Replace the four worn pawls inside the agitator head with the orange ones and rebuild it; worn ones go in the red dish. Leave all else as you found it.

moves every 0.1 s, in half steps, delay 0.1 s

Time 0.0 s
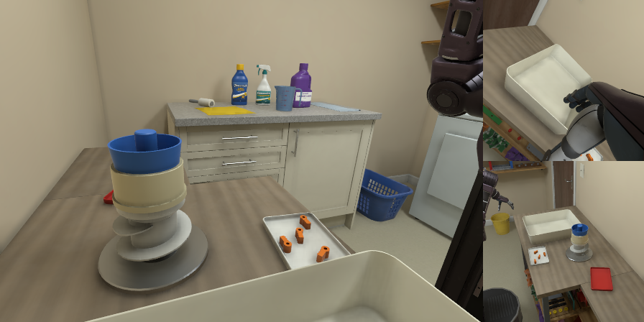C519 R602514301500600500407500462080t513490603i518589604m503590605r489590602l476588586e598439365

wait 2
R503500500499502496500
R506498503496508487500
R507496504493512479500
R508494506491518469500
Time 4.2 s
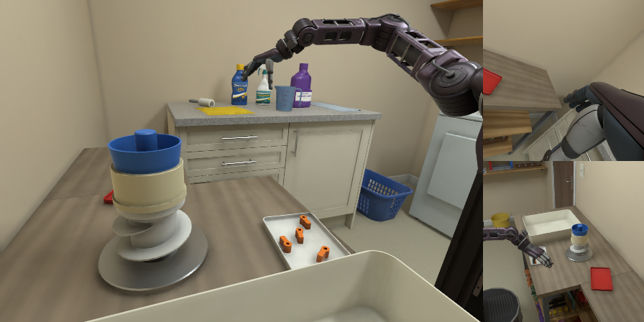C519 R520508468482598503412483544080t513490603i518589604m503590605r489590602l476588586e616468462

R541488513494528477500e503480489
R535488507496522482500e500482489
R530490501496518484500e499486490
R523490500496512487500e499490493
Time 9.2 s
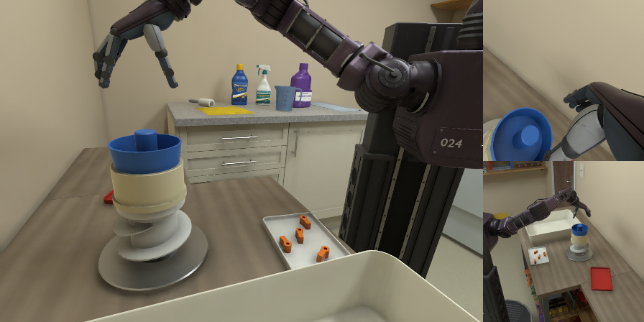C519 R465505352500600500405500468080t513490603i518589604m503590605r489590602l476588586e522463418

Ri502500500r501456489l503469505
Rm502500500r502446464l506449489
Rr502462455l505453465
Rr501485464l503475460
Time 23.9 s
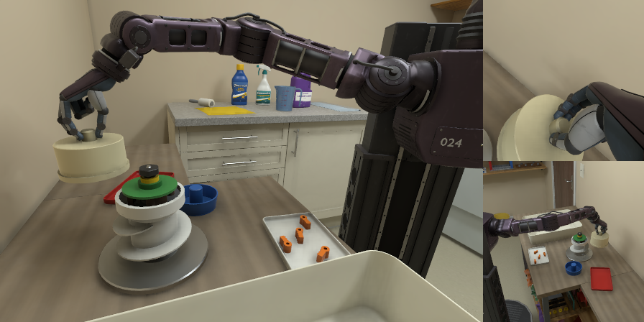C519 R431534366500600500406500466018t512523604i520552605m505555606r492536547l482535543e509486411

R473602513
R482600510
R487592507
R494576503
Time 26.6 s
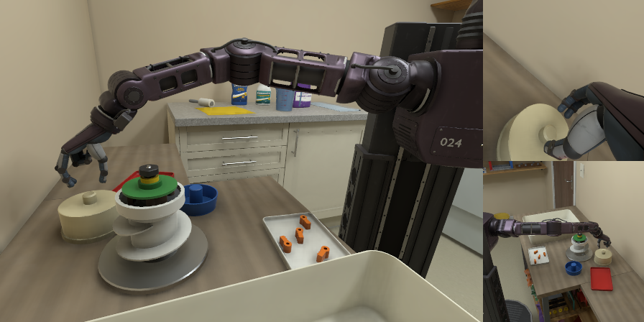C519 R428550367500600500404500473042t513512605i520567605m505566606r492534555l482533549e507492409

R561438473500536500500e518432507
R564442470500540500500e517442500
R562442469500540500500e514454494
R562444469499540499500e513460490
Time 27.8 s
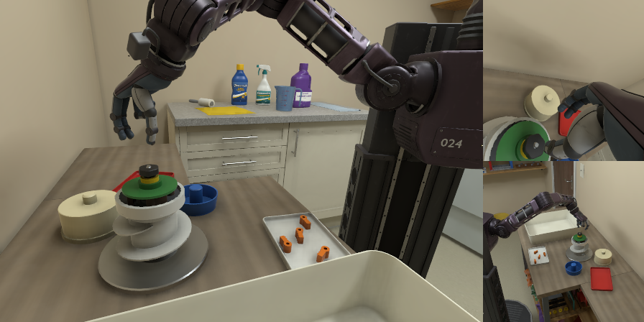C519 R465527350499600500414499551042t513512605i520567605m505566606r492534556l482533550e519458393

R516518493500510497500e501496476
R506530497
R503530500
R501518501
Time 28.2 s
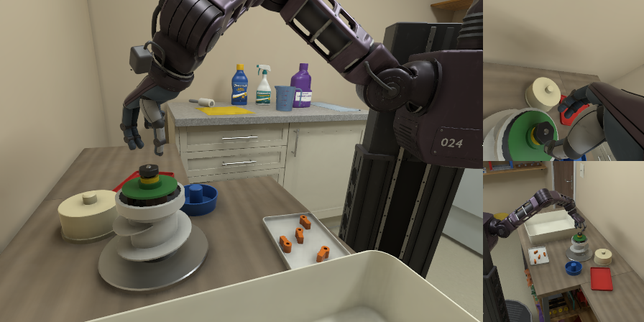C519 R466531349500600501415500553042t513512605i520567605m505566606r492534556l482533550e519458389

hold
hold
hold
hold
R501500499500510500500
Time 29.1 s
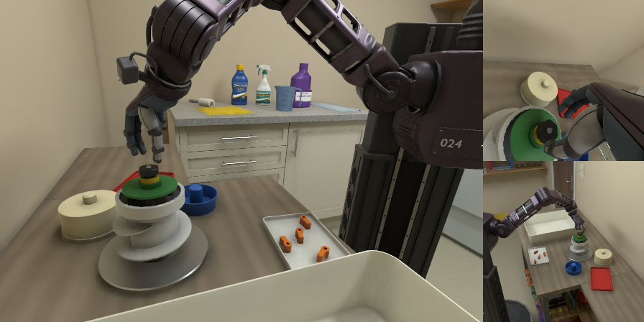C519 R466533349500600500427500569042t513512605i520567605m505566606r492534556l482533550e520458383

R501520501500528500500e501506456
R503528500e499510467
R503532500500506500500
R503522500
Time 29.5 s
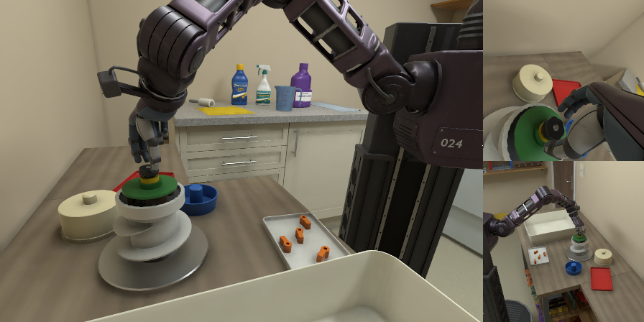C519 R466539349500600500437500578042t513512605i520567605m505566606r492534556l482533550e520460376

R501508501500500500500
hold
hold
hold
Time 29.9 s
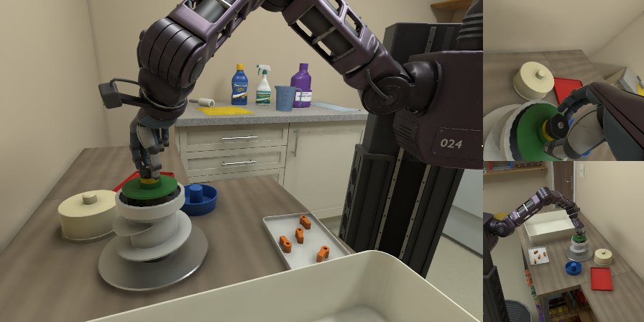C519 R466540350500600500437500578042t513512605i520567605m505566606r492534556l482533550e519460376

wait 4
Rt500505500i500495500m500494500
R501498501
Rt500505500i500495500m500494500
Rt500506500i500494500m500494500
Ri500495500m500494500
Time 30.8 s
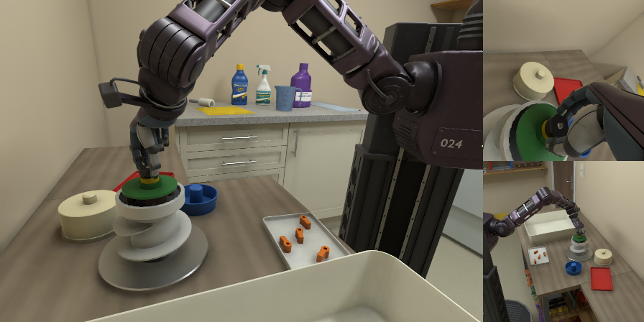C519 R466539350500600500437500578032t513516605i520562605m505560606r492534556l482533550e519460376

Rt500501500i500494500m500494500
Rt500500499m500499499
Rt501516496i499493498m500492497r500500499l500500499
Rt503531490i498488496m500487494r500500497l500500498
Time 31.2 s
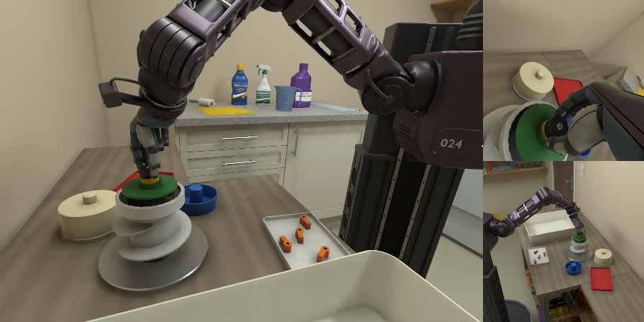C519 R466539350500600500437500578027t513517605i520557606m505558606r492534556l482533550e519460376

Rt504540483i498483494m500482492
R503498500500476500500t503531489i498487496m500485494l501500498
R501498501500436500500t502527490i498488496m500487494r500500498l501501498
R501498501500404500500t502528490i498487496m499486494r500500498e509474568
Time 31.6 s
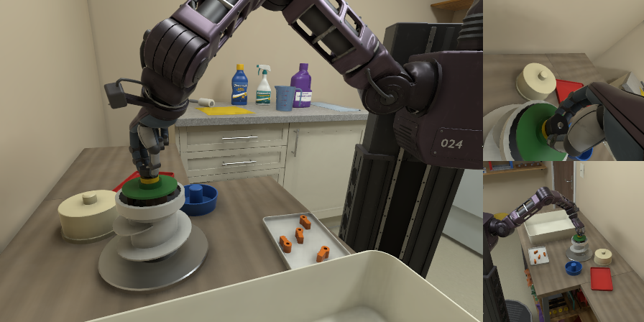C519 R466539350500600500423500564025t513519605i520557605m505557605r492534553l483533548e520459380

R501498501500394500500t503530488i498486495m499485493r500500498l500500498
R503498500500392500500t503534486i498484495m499484493r500500498l500500498
R503500500500392500500t503537484i497483494m500482492r500500498e504502586
R503498500499398501500t503536484i497482494r500500498l500500498
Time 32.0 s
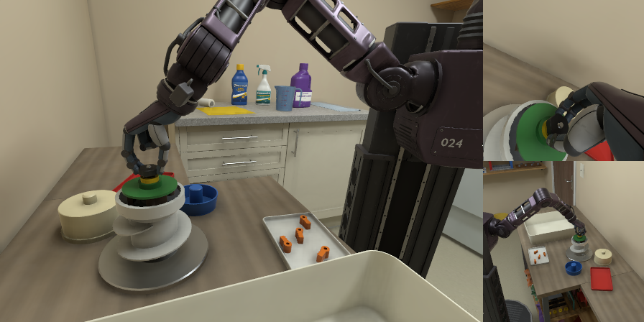C519 R466539350500600500401500484024t514520605i520558605m504557605r492533550l482533545e521456397

R503498500499412501500r500501498
R501498501500422500500l500501498
R501498501501426501500
R501500501501426501500
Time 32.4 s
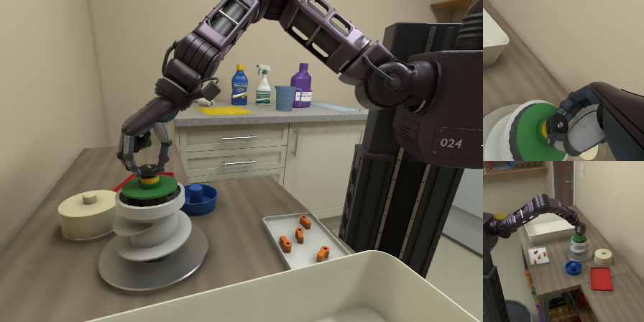C519 R466539350500600500424500435024t514520605i520558605m505557605r492534548l482534543e520461410

R501500501500426500500t502535484r499501499l500501499
R501500501501420499500
R503500500503410500500
R503500500501400501500
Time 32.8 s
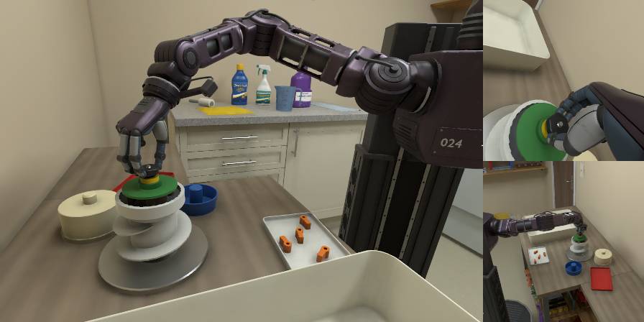C519 R466539350500600500472500404024t514521604i520558605m505557605r491535547l482535542e514483422

R503500500500394500500
R503498500500410500500
R504498499501448501500
R504500501500482503500
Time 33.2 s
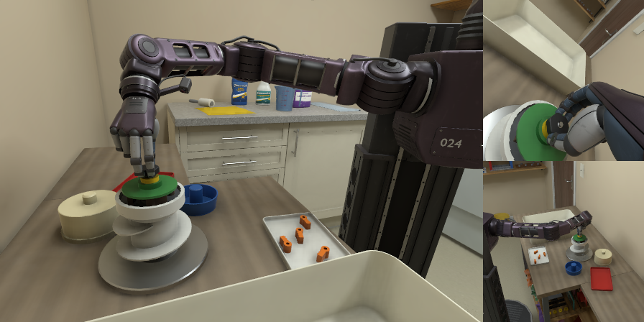C519 R466539350500600500522500402024t514521604i520558605m505557605r491535547l482535542e508495415

hold
hold
R503500500503504500500t501528489i498484495m500484494r500501500
R503500500503508500500t500511497i499494498m500494498
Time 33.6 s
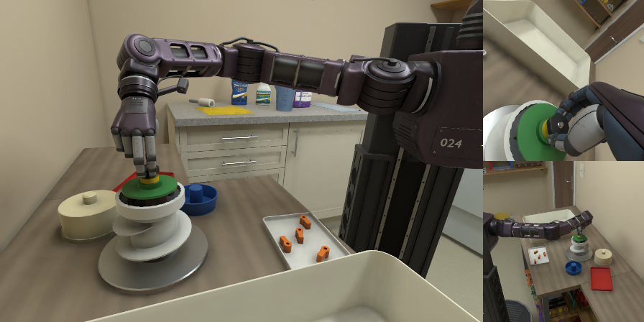C519 R466539350500600500522500402024t513521604i520558605m504558606r491535547l482535542e508495415

R503498500500520500500t500499500i500501500m500501500r500499500
R501500501500538500500t501497500i500504500m500503500r500499500
R501500501501566501500t501496500i500505500m500505500
R501500501501590501500t501492500i499508500m500508500r500499502l500500502
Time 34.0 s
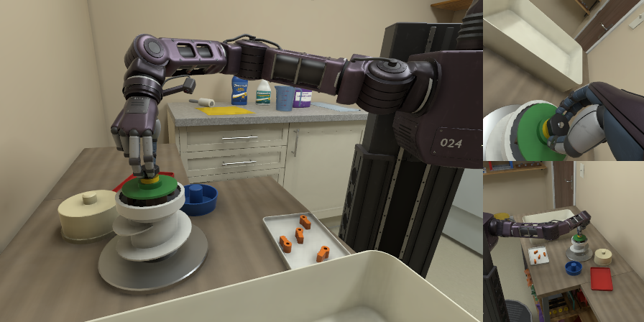C519 R466540350500600501495501400031t513518604i521562605m504561606r491535547l482535542e511491420

R503498500499596501500t500494500i499507500m501506499r500499505l500499502e531414514
R501496499499592501500t500497500i500502500m501502499l501498505
R501496496499586501500i500499500l500499503
R501498496497580500500t500501500r500500502l501498503
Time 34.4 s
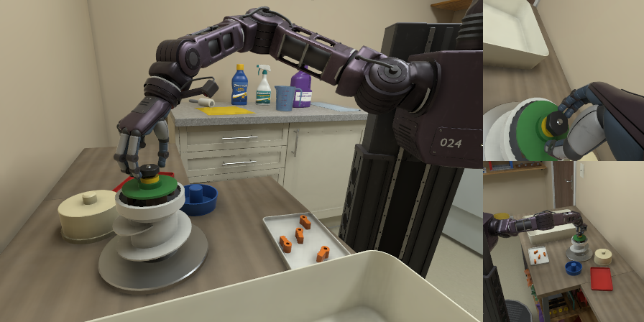C519 R465539350499600501436500423041t513512604i520566605m505566605r491534552l482533546e517470418

R504500496499578499500r500500502l500499502
R504502496499582499500l501499502e513448425
R503502497500590500500r500500502
R500500500499598501500l500500501
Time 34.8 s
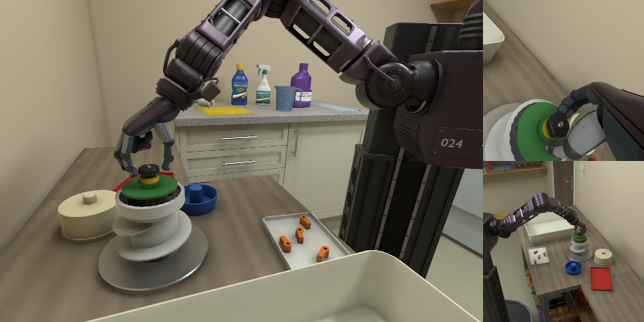C519 R466540350500600501402501479040t513513604i520565605m505566605r492534554l482532549e521458402

R500498500499602501500l500500501
R501498499499606501500r500500501
R501500499499606501500e490512419
R501500501500606500500e493516411
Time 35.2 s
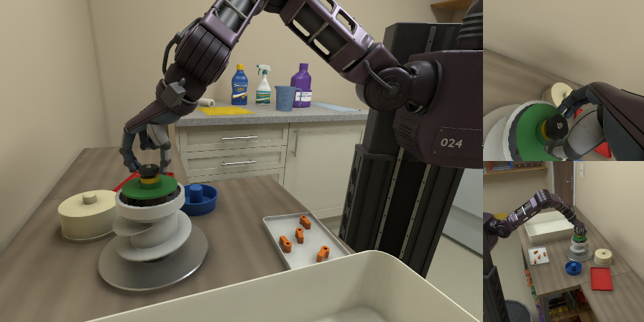C519 R466539350500600500409500542040t513513604i520565605m505566605r492534555l482532549e519458388

R503498500500604500500e496522408
R503498500500604500500e500526404
R503498500501604501500e506532398
R503500497500578500500e504532422
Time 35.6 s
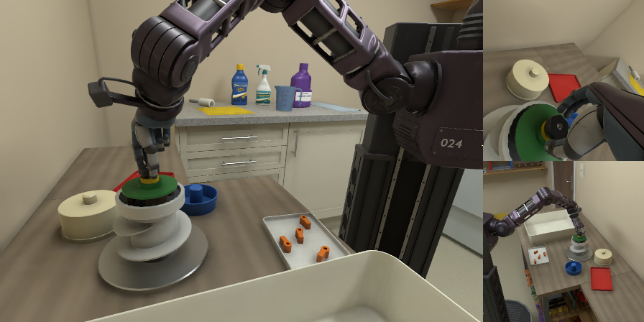C519 R466539350500600500462500592040t513513604i520565605m505566605r492534556l482532550e520463369

R503500497500538500500
hold
hold
hold
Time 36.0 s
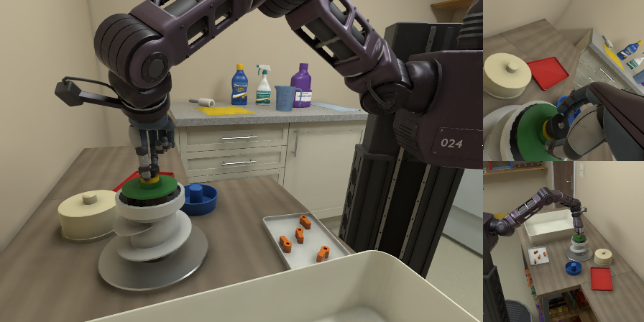C519 R466539350500600500478500598040t513513604i520565605m505566605r492534556l482532550e520465364

Rt500505500i500495500m500495500
hold
Ri500495500
Rt500504500i500494500m500496500
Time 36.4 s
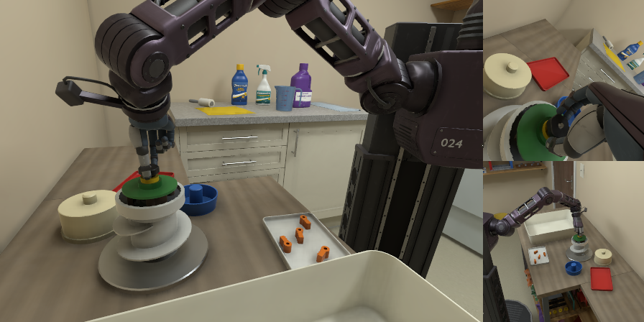C519 R466539350500600500478500597031t513517604i520560605m505561605r492534556l482532550e520465364

Rt500504500i500494500m500496500
Rt500499500i500494500m500496500
Rt500504499i500497499m500498499
Rt501514497i499494498m500495498r500500498l500501499
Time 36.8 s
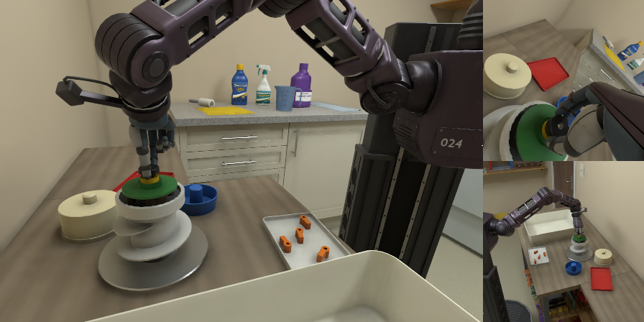C519 R466539350500600500478500597028t513517604i520557606m505559605r492534556l482532550e520465364

Rt502523494i498491497m500492497l501500498
Rt502523493i498490497m499491497r500500497
R503498500500490500500t502523493i498488497m499490497l501500498
R503498503500454500500r500500498l501500498
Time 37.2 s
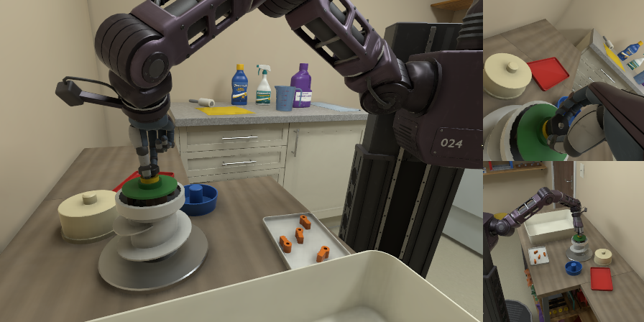C519 R466540349500600500476500597025t513520604i520557605m505559605r492533553l483532548e520465364

R503498503500414500500r500500498
R503498503500392500500t501522493r500500498l500500498e499462592
R503498503500388500500
R501498501499388499500t499522493r500500498l500500498
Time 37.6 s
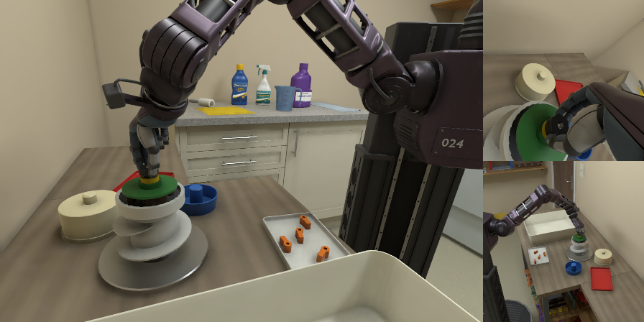C519 R466539350500600500420500560025t514519604i519557606m505557605r492533551l483533545e521457379

R501498501500390500500
R503500500500390500500
R503498503500390500500t499523493r500501498l500501499
R503500503500402500500
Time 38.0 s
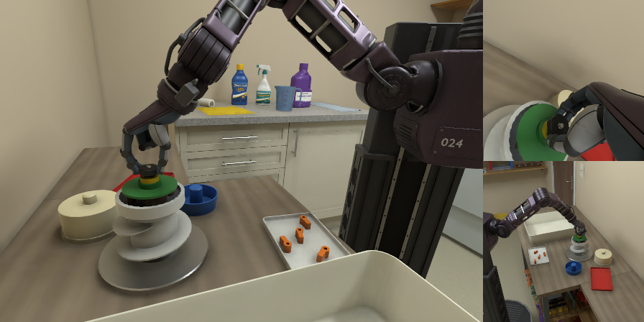C519 R466539349500600500401500487025t514519604i519557606m505558605r492533549l482533544e521456398

R503500503500414500500
R501498504500422500500e487542569
R500498503500426500500t498521493i499487496m500489496r500501499l500501500
R499500504500428500500
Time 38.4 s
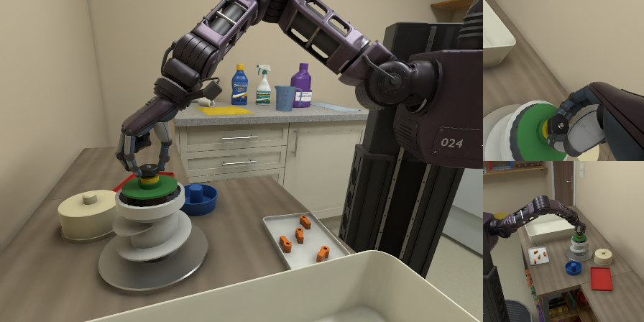C519 R466539349500600500428500430025t514520604i520558606m505558605r492535548l482534543e519464412

R500500503500424500500
R500500503501416499500
R501500501501406499500
R501500501501398499500r499501499l500501499
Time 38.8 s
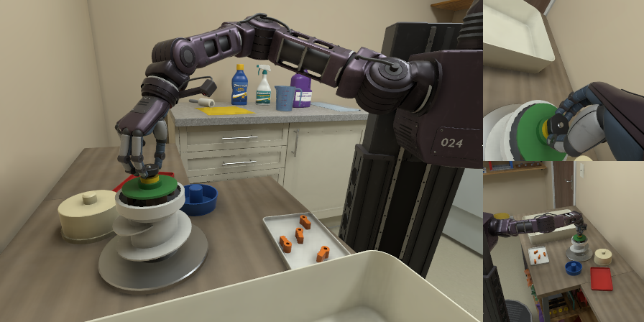C519 R466539350500600500481500402025t513520604i520558606m505559605r492535547l482534543e513485422

R500498500500398500500
R500498500499428499500
R501498501499466499500
hold
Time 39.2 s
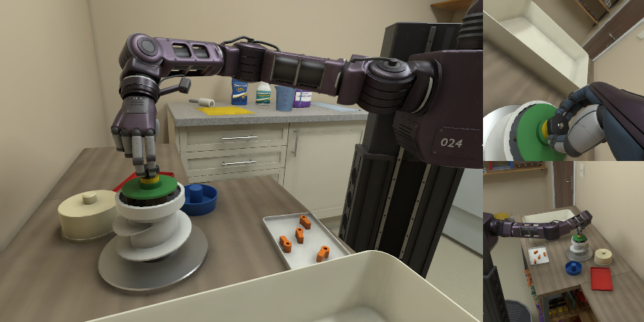C519 R466539350500600499522500402025t513520604i520557605m505558605r491536547l482535542e508495415

hold
hold
R500498500501504499500t499512497i499493498m500494498
R500498500501508499500t500501500i500499500m500499500
R500498500500522500500t500498500i500502500m500502500
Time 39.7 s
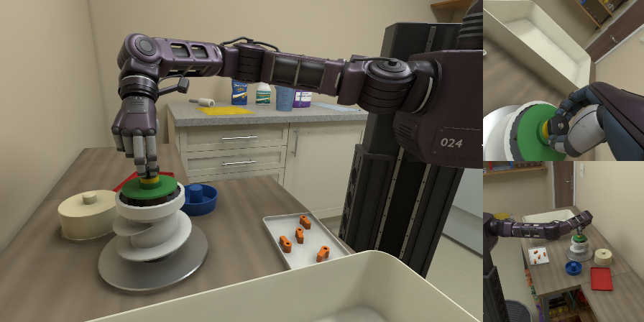C519 R466539349500600500521500402026t512519604i520557605m505558605r491536547l482535542e508495415

R500500503500540500500t500496500i500504500m500504500
R501500501500568500500t500495500i500508500m500507500r500500501l500500501
R501500501501588499500i499507500r500499503l500499503
R503498500500594500500m500503500r500498506l501498505e531412511
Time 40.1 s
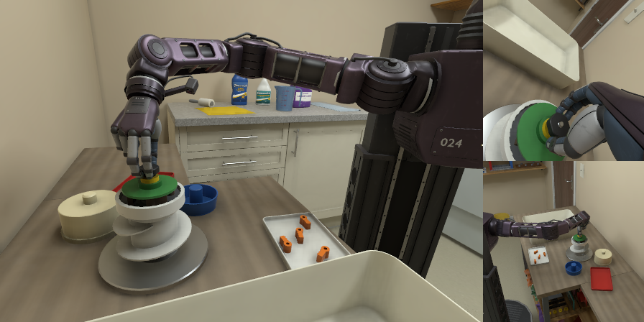C519 R466540350500600500486500401036t512515604i520564606m505564605r491536547l481535543e513487422

R503498500500592500500t500499500i500501500r500500504l500499503
R503496497499588501500i500499500r500500502l501499504e530388450
R501498496499582501500r500500502l501499503
R503500494497578500500
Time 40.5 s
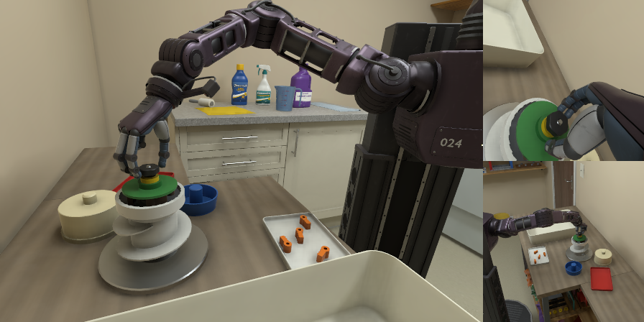C519 R466539350500600501430500429040t512513604i520566606m505566605r491535552l482534548e519464413

R504502496499582499500l500500501e513450425
R503500497499588499500r500500502l500500501
R500498500499596501500
R499498501500602503500
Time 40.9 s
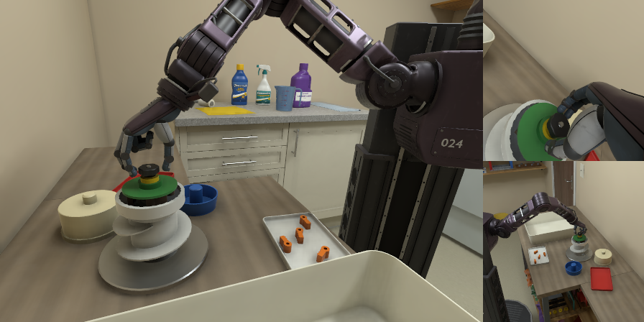C519 R466539350501600500402501479040t512513604i520565606m505566605r491534554l482533550e521457399

R501500499500604503500
R501500499500604500500r500499501e489514421
R503500500500606500500
R503498500500606500500e494524412
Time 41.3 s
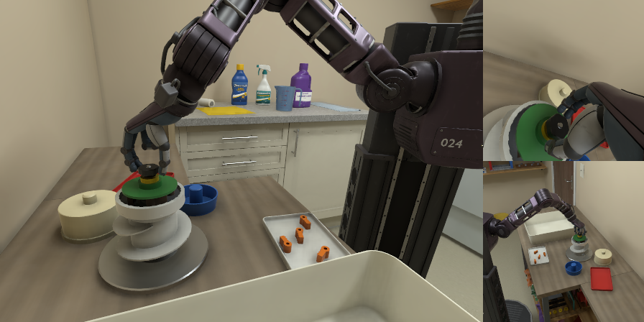C519 R466539350500600500414500550040t512513604i520565606m505566605r491534555l482533550e519459383

R503500503500604500500e501524402
R503498500500604500500e507530397
R503498497500578500500e506530421
R503500497500538500500
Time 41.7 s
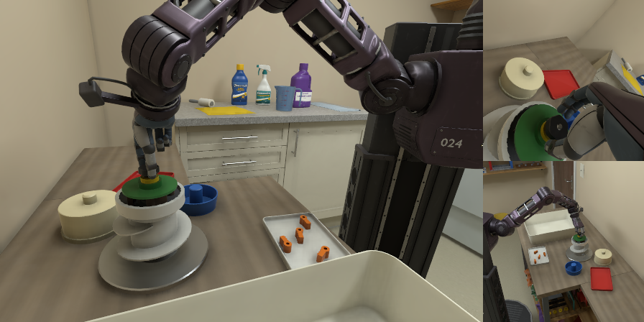C519 R466539350500600500469500595040t512513604i520565606m505566605r491533556l482533550e520464365

hold
hold
hold
Rt500505500i500494500m500495500
